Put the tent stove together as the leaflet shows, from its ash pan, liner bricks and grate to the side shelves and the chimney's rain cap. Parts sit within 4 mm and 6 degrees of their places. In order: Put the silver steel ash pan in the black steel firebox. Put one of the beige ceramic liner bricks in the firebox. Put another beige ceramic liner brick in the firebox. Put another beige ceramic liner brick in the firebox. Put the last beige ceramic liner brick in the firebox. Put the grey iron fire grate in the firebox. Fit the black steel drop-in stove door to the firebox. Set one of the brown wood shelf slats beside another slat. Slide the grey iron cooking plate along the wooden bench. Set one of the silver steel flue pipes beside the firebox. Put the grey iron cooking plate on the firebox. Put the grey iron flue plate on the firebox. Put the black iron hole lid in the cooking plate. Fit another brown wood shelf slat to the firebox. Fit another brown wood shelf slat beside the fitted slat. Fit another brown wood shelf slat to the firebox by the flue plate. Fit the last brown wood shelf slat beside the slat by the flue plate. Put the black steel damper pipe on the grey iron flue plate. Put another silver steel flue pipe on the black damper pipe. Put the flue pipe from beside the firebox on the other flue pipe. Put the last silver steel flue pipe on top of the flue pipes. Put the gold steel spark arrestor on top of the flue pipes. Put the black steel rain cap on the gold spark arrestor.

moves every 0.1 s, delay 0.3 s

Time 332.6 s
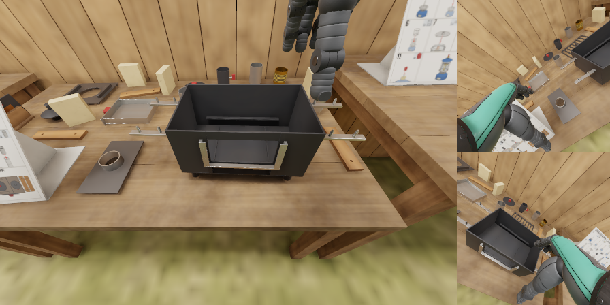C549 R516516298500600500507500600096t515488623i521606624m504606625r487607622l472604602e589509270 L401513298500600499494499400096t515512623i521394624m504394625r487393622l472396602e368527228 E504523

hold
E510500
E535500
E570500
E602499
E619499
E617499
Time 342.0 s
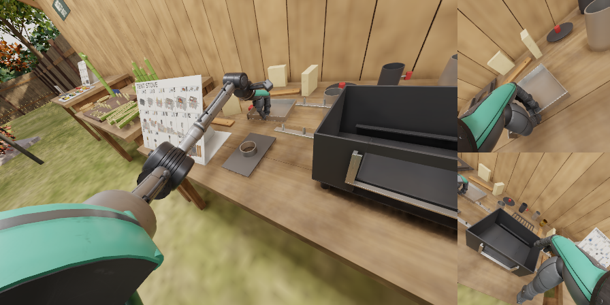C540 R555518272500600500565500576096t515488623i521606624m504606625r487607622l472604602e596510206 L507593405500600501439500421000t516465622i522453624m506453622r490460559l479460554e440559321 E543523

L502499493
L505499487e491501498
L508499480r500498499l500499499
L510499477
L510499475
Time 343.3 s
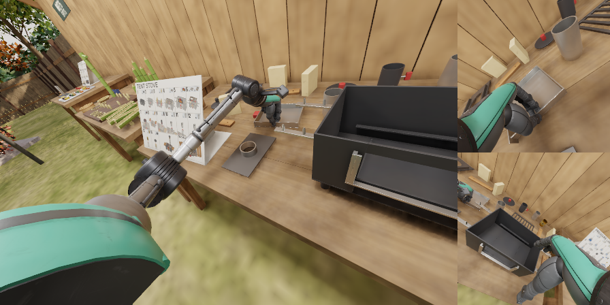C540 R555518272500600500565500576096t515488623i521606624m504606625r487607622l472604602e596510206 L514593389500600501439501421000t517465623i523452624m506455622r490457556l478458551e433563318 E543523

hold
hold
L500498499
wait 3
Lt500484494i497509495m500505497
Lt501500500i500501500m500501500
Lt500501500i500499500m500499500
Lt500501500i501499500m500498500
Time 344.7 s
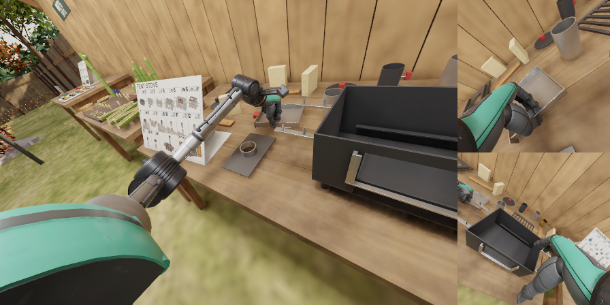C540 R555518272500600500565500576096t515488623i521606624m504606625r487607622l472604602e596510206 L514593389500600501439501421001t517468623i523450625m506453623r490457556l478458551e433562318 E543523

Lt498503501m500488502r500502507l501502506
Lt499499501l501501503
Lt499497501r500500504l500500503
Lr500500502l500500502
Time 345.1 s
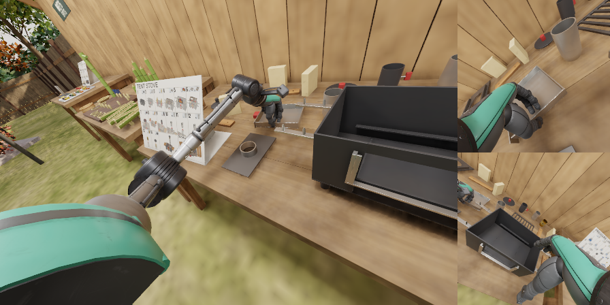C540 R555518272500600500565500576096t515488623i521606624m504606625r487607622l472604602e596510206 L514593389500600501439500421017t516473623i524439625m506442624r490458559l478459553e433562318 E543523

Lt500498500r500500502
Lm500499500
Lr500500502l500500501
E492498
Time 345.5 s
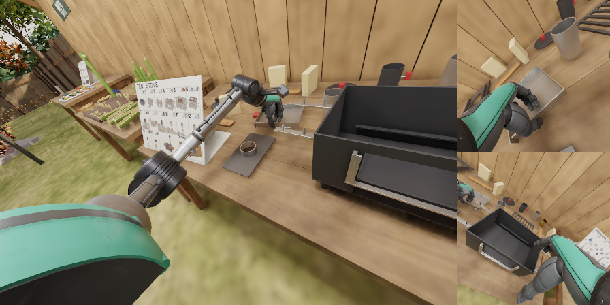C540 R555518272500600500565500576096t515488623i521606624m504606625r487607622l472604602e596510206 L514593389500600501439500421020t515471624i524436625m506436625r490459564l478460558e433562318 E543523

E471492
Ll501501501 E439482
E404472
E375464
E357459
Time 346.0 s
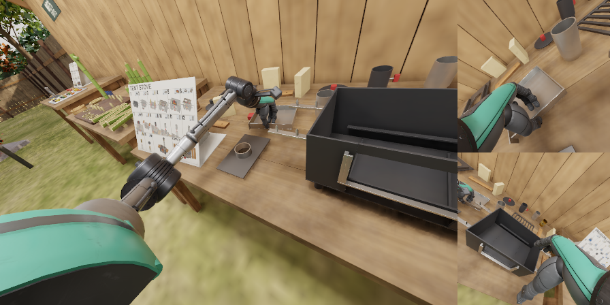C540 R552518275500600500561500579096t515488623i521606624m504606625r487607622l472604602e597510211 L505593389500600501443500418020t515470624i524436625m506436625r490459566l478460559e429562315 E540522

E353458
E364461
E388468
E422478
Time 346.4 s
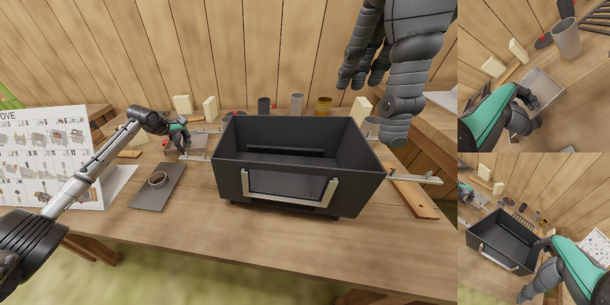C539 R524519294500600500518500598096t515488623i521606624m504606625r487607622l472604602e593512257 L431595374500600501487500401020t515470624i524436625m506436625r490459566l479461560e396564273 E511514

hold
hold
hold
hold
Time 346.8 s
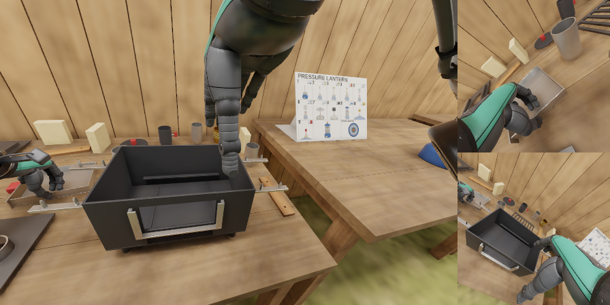C531 R495523298500600500477500597096t515488623i521606624m504606625r487607622l472604602e573515292 L377598334499600500528500404020t515470624i524436625m506436625r490459566l479461560e386568228 E485506

hold
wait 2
R496490506500502500500t500505501i500495501m500494500r500495500l500496502e497491498 L500495500
R492482514501505500500t500511501i500489501m500489500r500489500l500492504e494480495 L500489500e500496500
R485481525501508500500t500511501i500488501m500488500r500488500e492471491 L500481499e497494502
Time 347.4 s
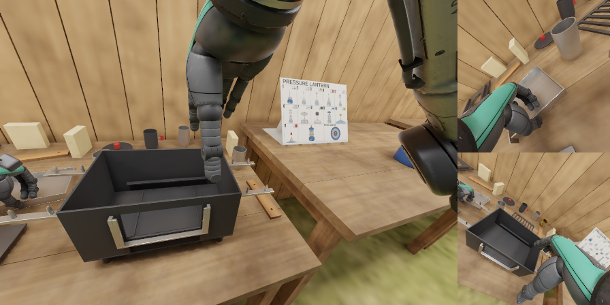C530 R492523298500600500474500596096t515488623i521606624m504606625r487607622l472604602e570516295 L373599330499600500531500405020t515470624i524436625m506436625r490459566l479461560e386568224 E483506

R480488535501511500500t500513500i500488500m500488500r500488500l500495502e489468488 L500479499
R475492546502513501500t500512500i500489500m500488500r500488500l501494503e484466486 L499471500
R474494551503515501500t500512500i500489500m500488500r500488500l501490503e475474490 L500465499
R481496554503515501500t500512500i500489500m500488500r500488500l500488502 L501461492502500500500
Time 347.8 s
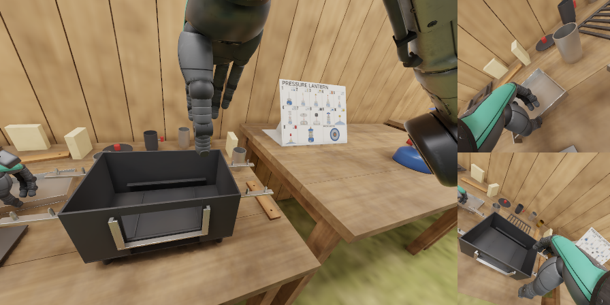C530 R489519304500600500479500598083t515498624i521595626m504596625r488596622l472598606e568509294 L373595330499600500531501405020t515470624i524436625m506436625r490459566l479461560e385567225 E483506

R492498551503515500500t500509500i500496500m500498500r500495500l500491501 L500460484504500501500
R518500530503516500500t500499500i500499500m500499500l500499500 L500460473506501502500
R543500505504516500500t500501500i500498500m500497500r500498500l500496500 L500458464508501502500
R557500486504515501500t501510498i500492499m500495499 L500456455509501503500
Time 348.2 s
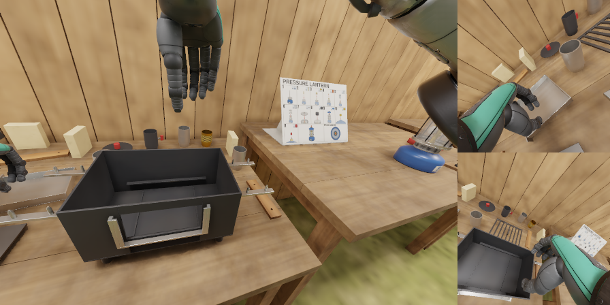C530 R479515323500600502499498600054t515512624i521581626m504581625r488581622l473586609e559499290 L373581329499600502531502405020t515470624i524436625m506435625r490459566l479461560e384562225 E483506

R554501480502514500500t500501500i500498500m500498500l500498500e544495487 L500458453509501503500
R539503483501511499500t500506499i500496499m500497499l500499500e532493487 L500469462507501502500
R524504488500507499500t499496500i500503500m500500501e520497491 L500479473504501501500
R516505492500505499500t500498500i500502500 L499484479503501500500e496475468
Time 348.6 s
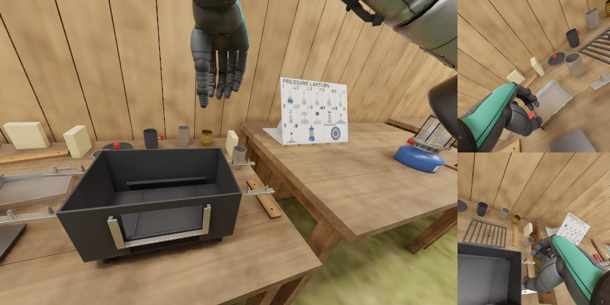C530 R493516329501600506521494598045t515517624i521576625m504577625r488578622l472580609e566500289 L372565316496599513530513406020t515470624i524436625m506435625r490459566l479461560e378558211 E483506

R516505494500504499500 L501485481503501500500e498478471
R516503493500504500500 L503480480504502501500e503511488
R516510492500504500500 L502477471506502502500e508541499
R514516494500505499500 L498473463507500502500e511546499
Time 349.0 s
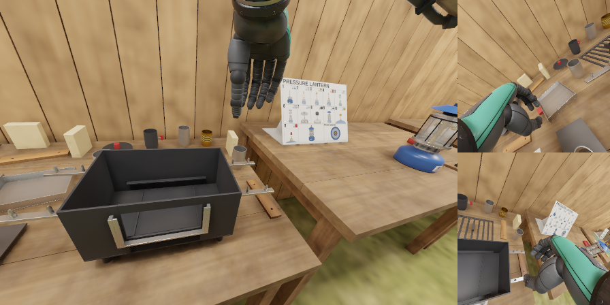C530 R505517324502600507532493594043t515518624i521576625m504577626r488577622l472580609e576498285 L372554303494598520529521407020t515470624i524436625m506435625r490459566l479461560e375549194 E483506

R509514496 L496468456508500502500
R505505497 L498463453508501502500
L499465454508501502500
L499469459507501502500
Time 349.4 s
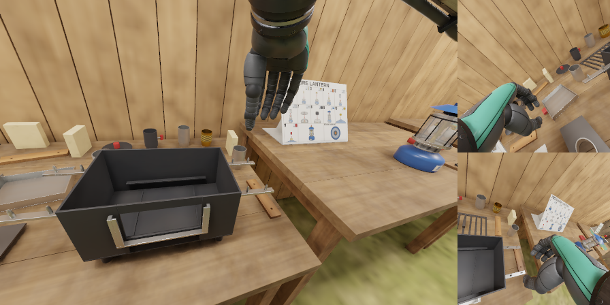C530 R511521321503600507538492592044t515517624i521577625m504577626r488577622l472579609e581500284 L373545292492595529527530409020t515470624i524436625m506435625r490459566l479461560e377559190 E483506

L499474465506501502500
L500478471505501502500
L500484480503500501500
hold
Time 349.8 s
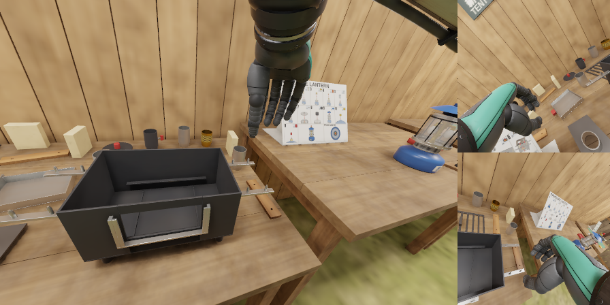C530 R513523321503600507539492592044t515517624i521577625m504577626r488577622l472579609e582501284 L372531275489591541525542413020t515470624i524436625m506435625r490459566l479461560e381568190 E483506

hold
hold
hold
L500499499
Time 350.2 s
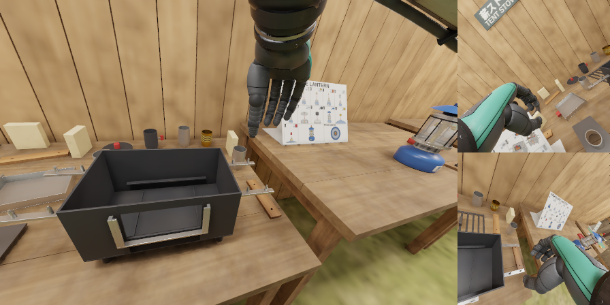C530 R513523321503600507539492592044t515517624i521577625m504577626r488577622l472579609e582501284 L372524267488588546523547415020t515470624i524436625m506435625r490459566l479461560e381569190 E483506

hold
B501504501
B503511504
B505519506
B507527509
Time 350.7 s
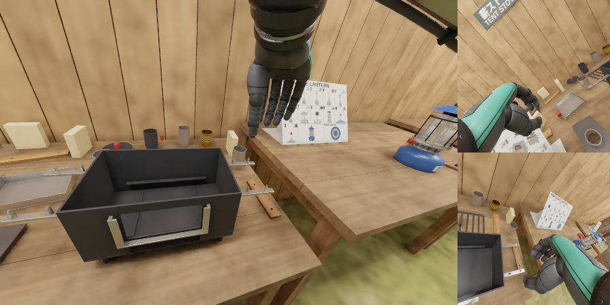C530 R513523321503600507539492592044t515517624i521577625m504577626r488577622l472579609e582501284 L372524267488588545524547415020t515470624i524436625m506435625r490459566l479461560e381569190 E483506

B508534511
B510541513
B512547515
B513553517
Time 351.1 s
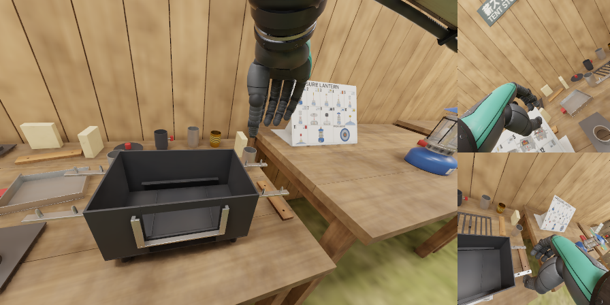C530 R513523321503600507539492592044t515517624i521577625m504577626r488577622l472579609e584501283 L372524267488588545523547415020t515470624i524436625m506435625r490459566l479461560e383569191 E483506

B514558519
B515563520
R499499499 B516567522
B517570523
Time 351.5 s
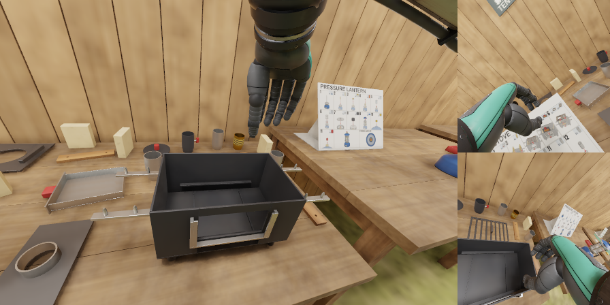C530 R513523321503600507539492592044t515517624i521577625m504577626r488577622l472579609e586501283 L372524267488588545524547415020t515470624i524436625m506435625r490459566l479461560e384569191 E483506

B518573524
B518574524
B518574524
B518574524
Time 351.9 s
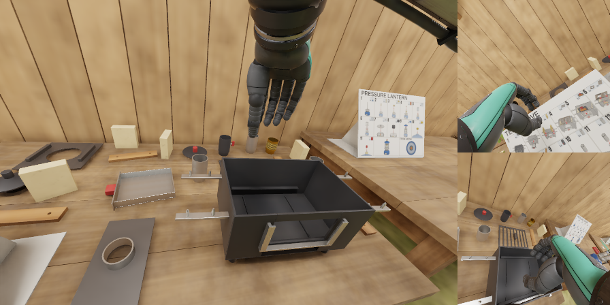C530 R513523321503600507539492592044t515517624i521577625m504577626r488577622l472579609e587501283 L372524267488588545524547415020t515470624i524436625m506435625r490459566l479461560e385569191 E483506

B517573523
B517571523
B516568522
B516564521
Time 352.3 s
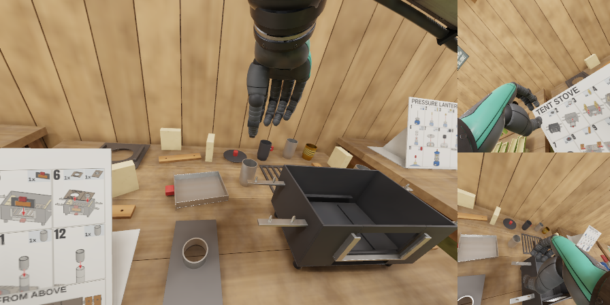C530 R513523321503600507539492592044t515517624i521577625m504577626r488577622l472579609e587501283 L372524267488588545524547415020t515470624i524436625m506435625r490459566l479461560e385569192 E483506

B514560519
B514555518
B512549516
B511542514
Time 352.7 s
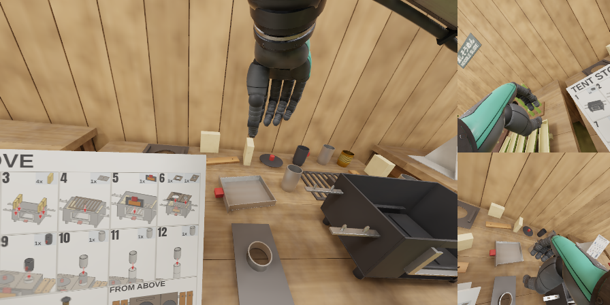C530 R513523321503600507539492592044t515517624i521577625m504577626r488577622l472579609e587501283 L372524267488588545524547415020t515470624i524436625m506435625r490459566l479461560e385569191 E483506

B509536511
B507529509
B505521507
B504513505
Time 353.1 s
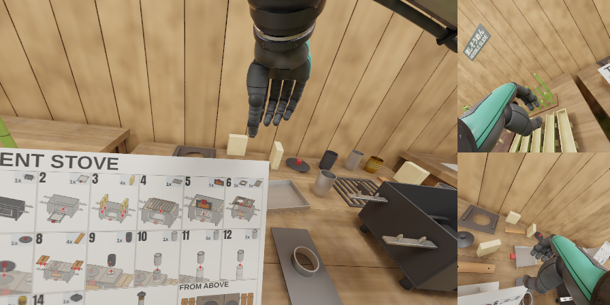C530 R513523321503600507539492592044t515517624i521577625m504577626r488577622l472579609e585501283 L372524267488588545524547415020t515470624i524436625m506435625r490459566l479461560e384569191 E483506

hold
hold
hold
hold
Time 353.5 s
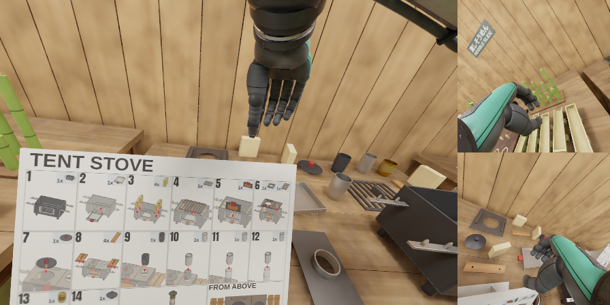C530 R513523321503600507539492592044t515517624i521577625m504577626r488577622l472579609e583501284 L372524267488588545524547415020t515470624i524436625m506435625r490459566l479461560e382569191 E483506

hold
hold
hold
hold
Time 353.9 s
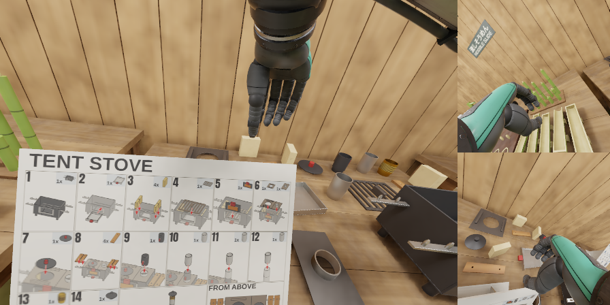C530 R513523321503600507539492592044t515517624i521577625m504577626r488577622l472579609e582501284 L372524267488588545524547415020t515470624i524436625m506435625r490459566l479461560e381569191 E483506

R505509505501505500500
R511519512501510500500
R516528518501514499500
R519532521502516499500e503508503
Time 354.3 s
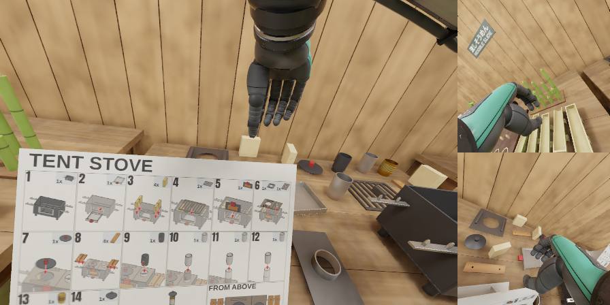C530 R513523321503600507539492592044t515517624i521577625m504577626r488577622l472579609e582501284 L372524267488588545524547415020t515470624i524436625m506435625r490459566l479461560e381569190 E483506

R522538524502519499500e502508503
R524542526502522498500e500505503
R526545528502523498500e496504504
R525544529502523498500e493501504
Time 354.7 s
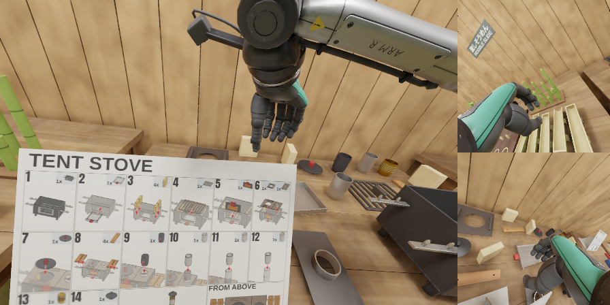C530 R519535328506599508557490582044t515517624i521577625m504577626r488577622l472579609e584504285 L372524267488588545524547415020t515470624i524436625m506435625r490459566l479461560e381569190 E483506

R526544529502523498500e490506508
R525544529502523498500
R524544527502522497500
R522544525502520497500
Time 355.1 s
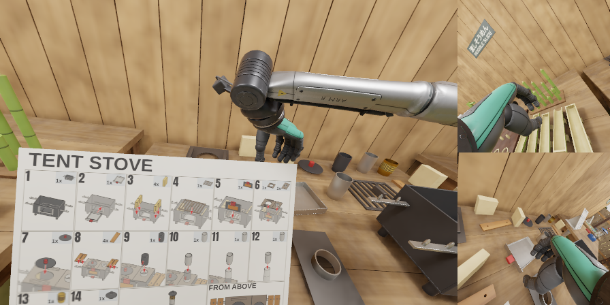C530 R530553340511599508580487559044t515517624i521577625m504577626r488577622l472579609e583506287 L372524267488588545524547415020t515470624i524436625m506435625r490459566l479461560e381569190 E483506

R519541521502518498500
R515537517501515499500
R510532512501512499500
R507527508501509499500
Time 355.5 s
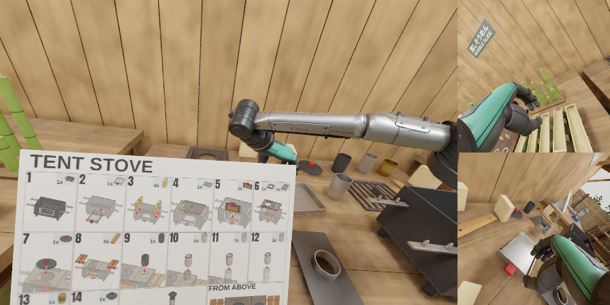C530 R540572351517598505593483532044t515517624i521577625m504577626r488577622l472579609e577513292 L372524267488588545524547415020t515470624i524436625m506435625r490459566l479461560e381569190 E483506

R504517503
hold
hold
hold
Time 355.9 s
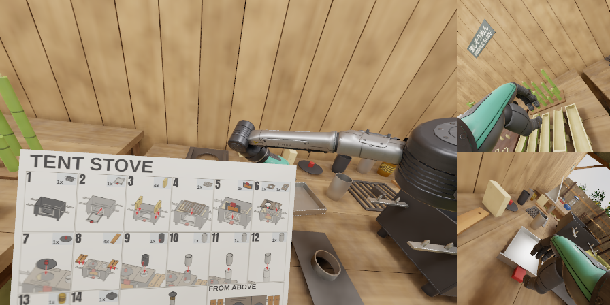C530 R544585356519598503597481516044t515517624i521577625m504577626r488577622l472579609e572521296 L371524267488588545524547415020t515470624i524436625m506435625r490459566l479461560e381569190 E483506

hold
hold
R499499500
hold
hold
